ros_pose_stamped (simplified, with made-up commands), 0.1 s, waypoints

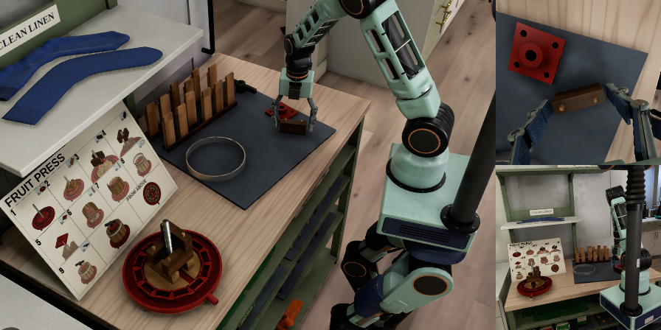R 396 -219 44, 1 0 -100, -100 -10 -1, 94. Base. Camera 155 1094 1108, 21 -70 -68, -96 -28 0
pose: {position: {x: 0.3964, y: -0.2190, z: 0.0443}, orientation: {x: -0.740, y: 0.672, z: -0.003, w: 0.000}}
gripper: {position: 0.0944}
base: {forward: 0.0000, left: 0.0000, turn_left: 0.000}

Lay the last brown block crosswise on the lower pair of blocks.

pose: {position: {x: 0.3964, y: -0.2189, z: 0.0447}, orientation: {x: -0.740, y: 0.673, z: -0.001, w: 0.001}}
gripper: {position: 0.0544}
base: {forward: -0.0001, left: -0.0001, turn_left: 0.000}
